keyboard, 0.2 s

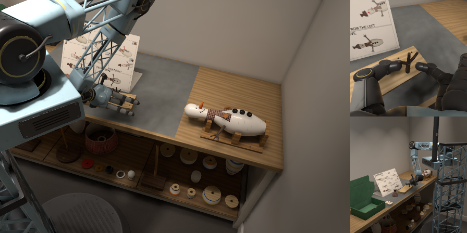R -196 883 983, 53 56 64, 77 0 -64, 31, tips 0 -28 158, 30 125 157, 0 26 160, -30 125 157. Base. Camera 961, 7 71 70, 100 -10 0

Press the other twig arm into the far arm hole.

> d1 w1 x1
